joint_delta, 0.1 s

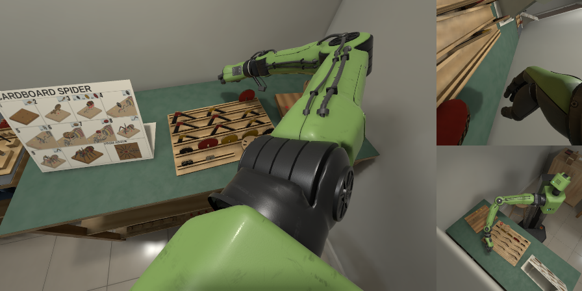R joints -34 89 73 21 32, 476 -622 99, 51 -44 -74, 70 71 6, 20, tips 15 29 125, 23 64 126, 6 64 126, -10 40 66. Torso joints 671. Base. Head -52 58. Camera 92 -55 612, 33 -42 -85, -79 -62 0

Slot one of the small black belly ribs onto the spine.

R512475585350503501t500500500i500500500m500500500r500500500 B500500500 E500500
